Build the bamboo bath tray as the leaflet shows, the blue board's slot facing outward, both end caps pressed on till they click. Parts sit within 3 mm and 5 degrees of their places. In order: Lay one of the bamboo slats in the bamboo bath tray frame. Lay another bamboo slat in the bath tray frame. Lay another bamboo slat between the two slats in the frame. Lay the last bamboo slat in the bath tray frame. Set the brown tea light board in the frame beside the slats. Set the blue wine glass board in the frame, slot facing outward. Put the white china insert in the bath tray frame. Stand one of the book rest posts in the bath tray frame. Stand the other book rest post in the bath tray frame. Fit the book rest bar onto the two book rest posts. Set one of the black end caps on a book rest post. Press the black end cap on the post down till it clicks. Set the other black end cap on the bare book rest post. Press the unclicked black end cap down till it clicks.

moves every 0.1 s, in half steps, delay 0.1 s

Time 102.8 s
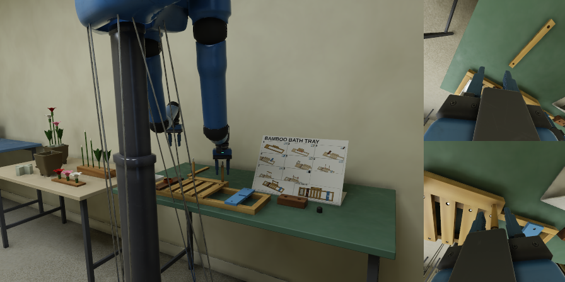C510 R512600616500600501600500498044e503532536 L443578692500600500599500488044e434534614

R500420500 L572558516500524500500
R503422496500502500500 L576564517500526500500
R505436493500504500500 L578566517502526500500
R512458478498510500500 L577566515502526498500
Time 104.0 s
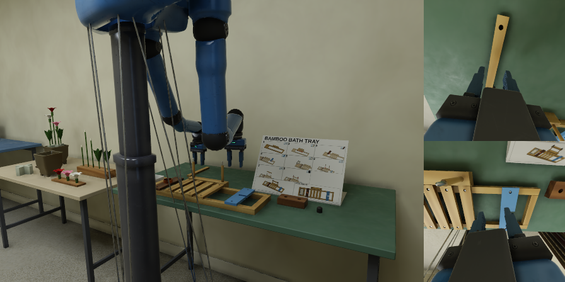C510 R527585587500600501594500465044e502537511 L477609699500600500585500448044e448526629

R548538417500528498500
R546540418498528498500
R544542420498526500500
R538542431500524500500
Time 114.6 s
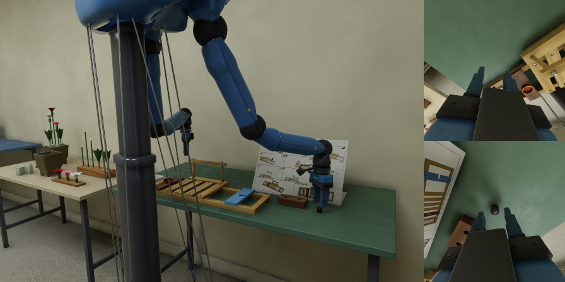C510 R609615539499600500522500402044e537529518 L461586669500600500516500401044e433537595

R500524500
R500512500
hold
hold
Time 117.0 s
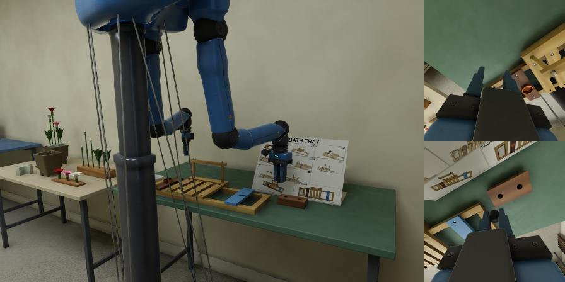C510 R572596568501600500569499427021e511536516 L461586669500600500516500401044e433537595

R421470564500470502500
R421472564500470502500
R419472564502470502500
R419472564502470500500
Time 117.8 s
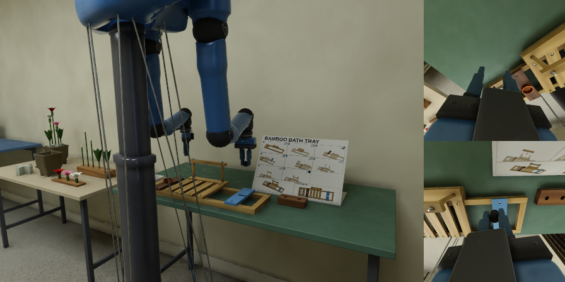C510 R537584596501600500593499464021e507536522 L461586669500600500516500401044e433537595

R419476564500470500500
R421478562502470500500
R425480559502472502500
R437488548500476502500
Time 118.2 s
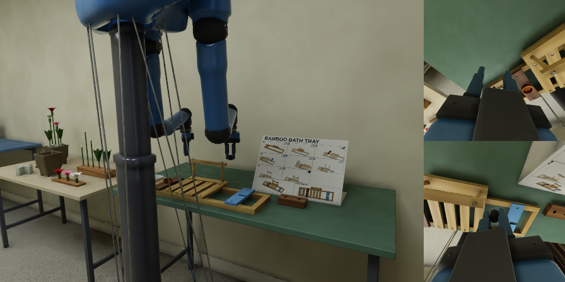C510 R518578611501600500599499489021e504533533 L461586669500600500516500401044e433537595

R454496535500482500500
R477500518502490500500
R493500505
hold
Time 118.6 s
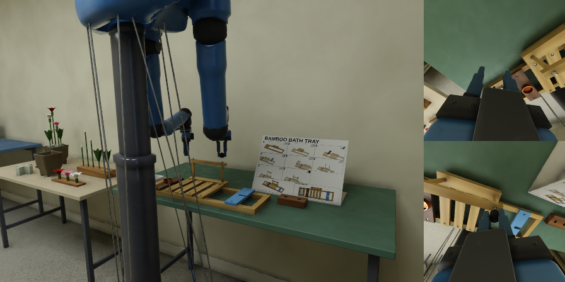C510 R511578616501600500600499497021e503532537 L461586669500600500516500401044e433537595

hold
hold
R502512500498500500500
R502524498
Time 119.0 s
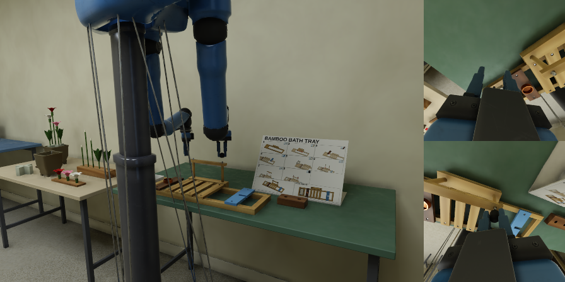C510 R511578616500600501600500497021e503532537 L461586669500600500516500401044e433537595

R502524498500500502500
R500522498
R500522500
R500522500
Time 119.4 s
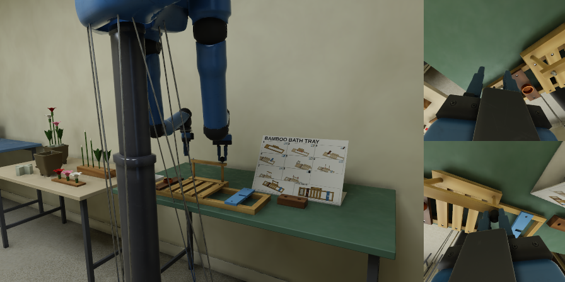C510 R512584616499600500600501497021e503532537 L461586669500600500516500401044e433537595

R500520500
R498522498
R500522498
hold
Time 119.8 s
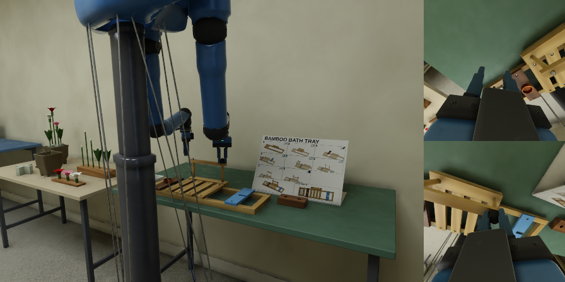C510 R511587616500600500600500497021e503532537 L461586669500600500516500401044e433537595

hold
hold
R501506496
R501500496
R500498498
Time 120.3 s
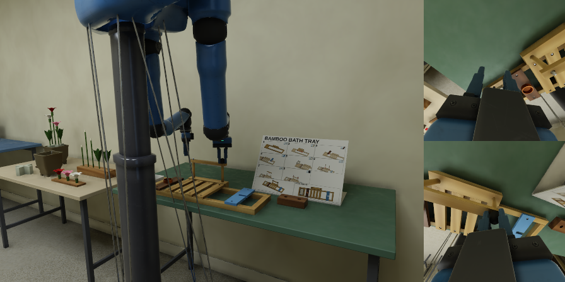C510 R512587616500600500600500497021e503532537 L461586669500600500516500401044e433537595

hold
hold
hold
hold
hold
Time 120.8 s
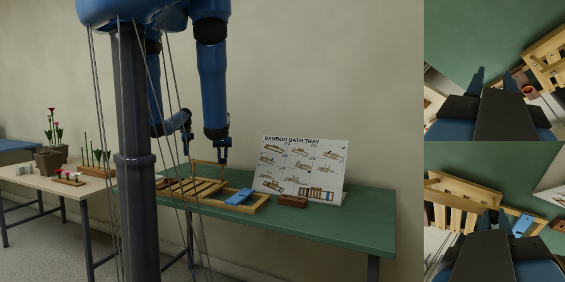C510 R512586616499600500600501497021e503532536 L461586669500600500516500401044e433537595

R498500500
hold
hold
R500498498
hold
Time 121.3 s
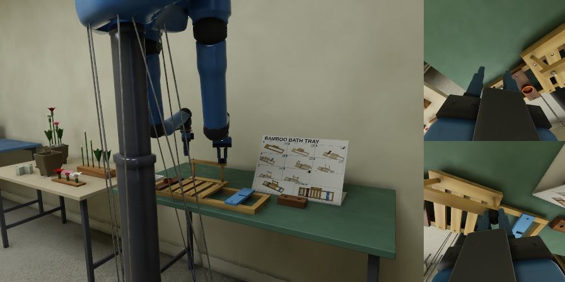C510 R511587616500600500600500497021e503532536 L461586669500600500516500401044e433537595

hold
R500498500
R500496500
R500496500
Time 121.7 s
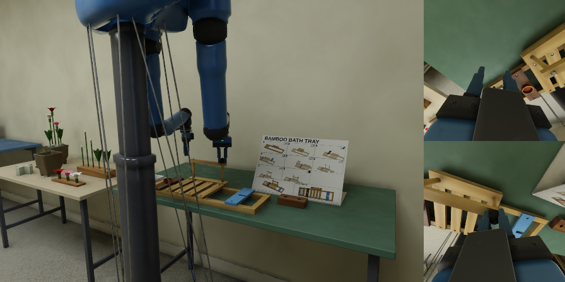C510 R512586615499600500600500497021e503532536 L461586669500600500516500401044e433537595

hold
hold
R500496500
R500494500
hold
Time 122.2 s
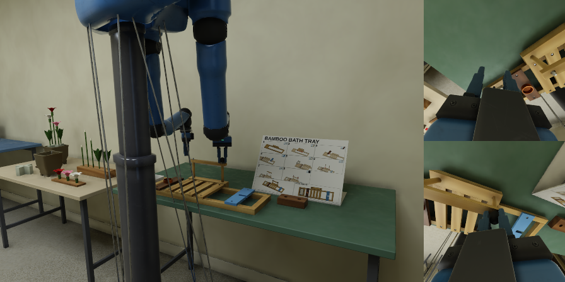C510 R512585615500600500600500497021e503532536 L461586669500600500516500401044e433537595

R500498500
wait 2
R500480500
R500462500
R500472500
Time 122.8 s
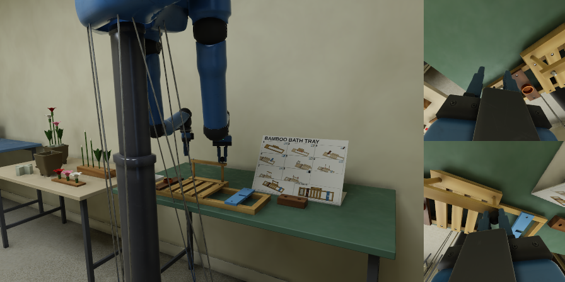C510 R512583616500600500600500497021e503532536 L461586669500600500516500401044e433537595

hold
hold
hold
hold
R498510500
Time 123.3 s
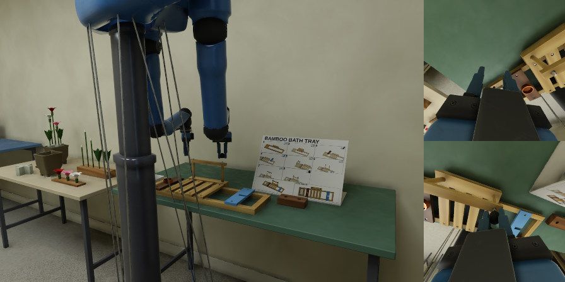C510 R512580616499600500600501497021e503532537 L461586669500600500516500401044e433537595

R498520502500500498500
R500522502
R500518502
R500516500
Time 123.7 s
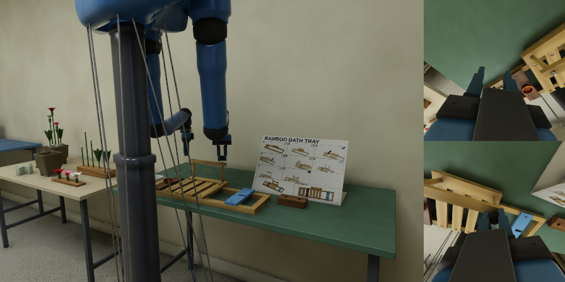C510 R511584616500600500600500497021e503532537 L461586669500600500516500401044e433537595

R500514498
R500508498
R500502500
hold
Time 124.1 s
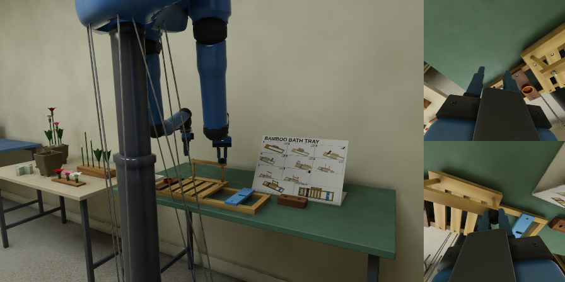C510 R511586616500600500600500497021e503532536 L461586669500600500516500401044e433537595

hold
R500500500500500500513
hold
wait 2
R500496500
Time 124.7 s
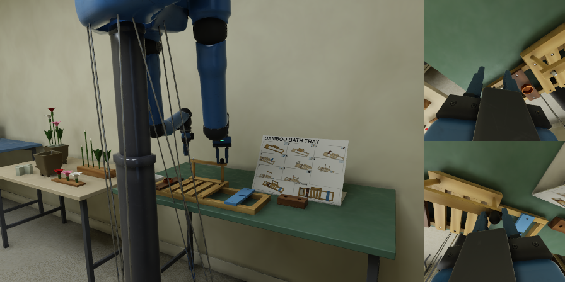C510 R511586616500600500600500497034e503532537 L461586669500600500516500401044e433537595

R500482500
R500470500
R500466500
R498470498
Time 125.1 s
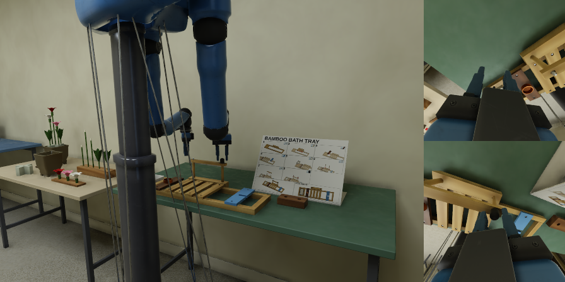C510 R512582616500600500600500497034e503532537 L461586669500600500516500401044e433537595

R500482498
R500494500
hold
hold
R500500500500500500466
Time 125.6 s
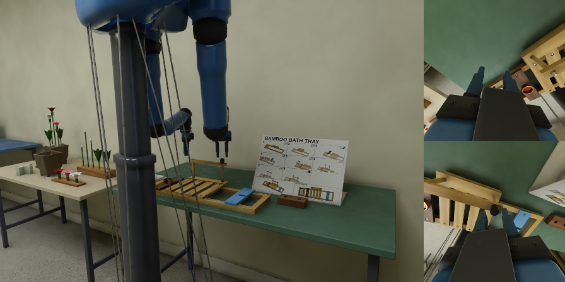C510 R511579616500600500600500497034e503532537 L461586669500600500516500401044e433537595

hold
hold
hold
hold
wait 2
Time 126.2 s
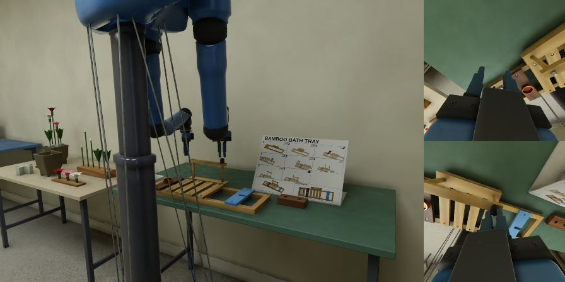C510 R511579616500600500600500497005e503532537 L461586669500600500516500401044e433537595

hold
hold
R500508498
R500514498
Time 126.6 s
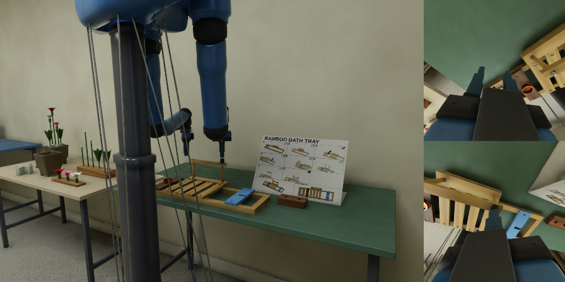C510 R511579616500600500600500497000e503532537 L461586669500600500516500401044e433537595

R500516500
R500514500
R498518498
R500520498
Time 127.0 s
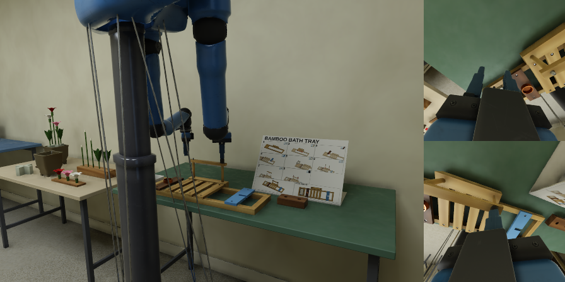C510 R511580616500600501600500497000e503532537 L461586669500600500516500401044e433537595

R500514498
R503508496
R502498498
R500490498
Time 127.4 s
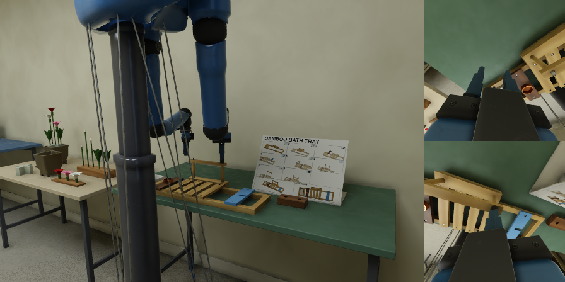C510 R511581616500600500600500497000e503532537 L461586669500600500516500401044e433537595

R500488500
hold
hold
hold
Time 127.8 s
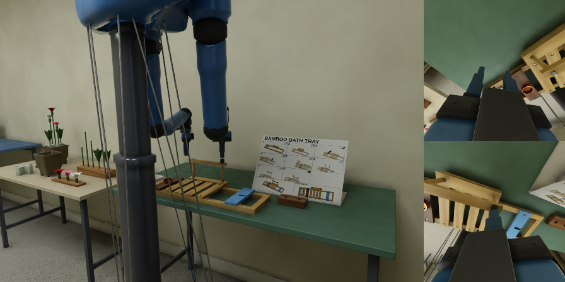C510 R512579616500600500600500497000e503532537 L461586669500600500516500401044e433537595

R500500500500500500536
hold
hold
hold
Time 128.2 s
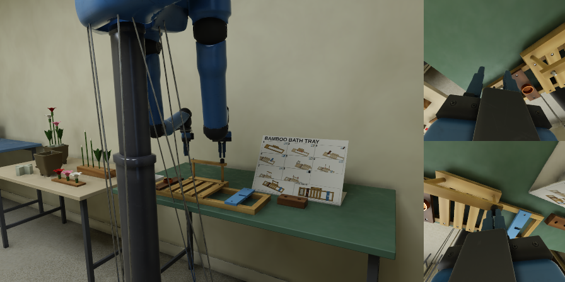C510 R512579616500600500600500497014e503532537 L461586669500600500516500401044e433537595

hold
hold
R500502500
R500522500
R500540500
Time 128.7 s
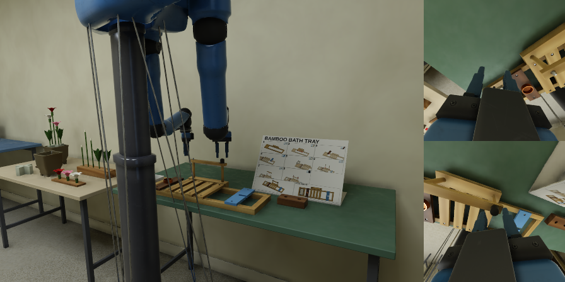C510 R511579616500600500600500497036e503532537 L461586669500600500516500401044e433537595

R500530498
hold
hold
R498500500
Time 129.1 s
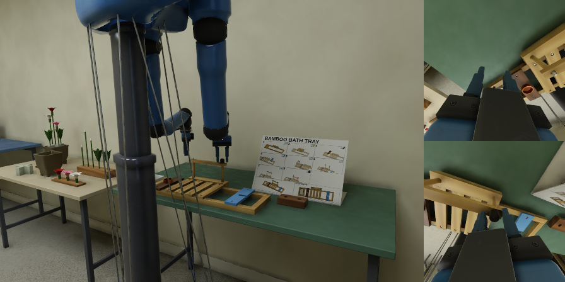C510 R512585616500600500600500497036e503532537 L461586669500600500516500401044e433537595

hold
hold
R500500500500500500464
hold
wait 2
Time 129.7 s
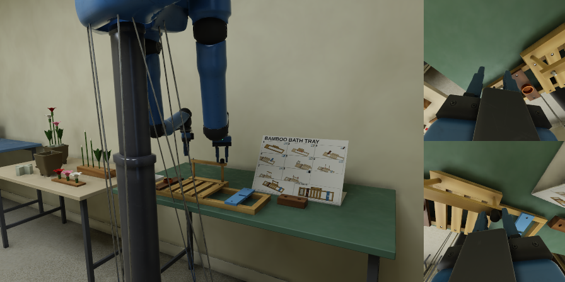C510 R511585616500600500600500497026e503532536 L461586669500600500516500401044e433537595

hold
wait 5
R500496500
R500494500
R500494500
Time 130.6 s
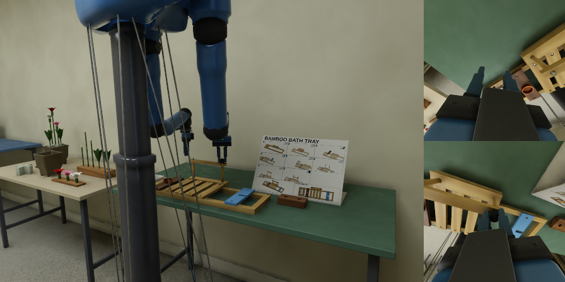C510 R511585616500600500600500497021e503532536 L461586669500600500516500401044e433537595

hold
hold
hold
R500502500
R500506500
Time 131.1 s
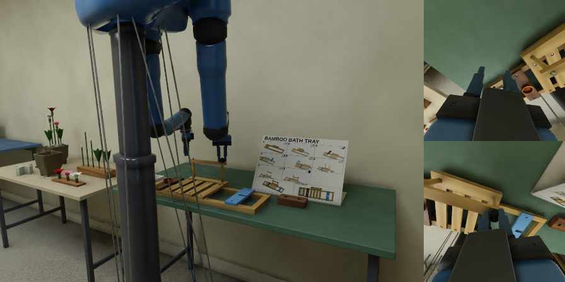C510 R511584616500600500600500497021e503532537 L461586669500600500516500401044e433537595

hold
hold
hold
R500500500500500500523
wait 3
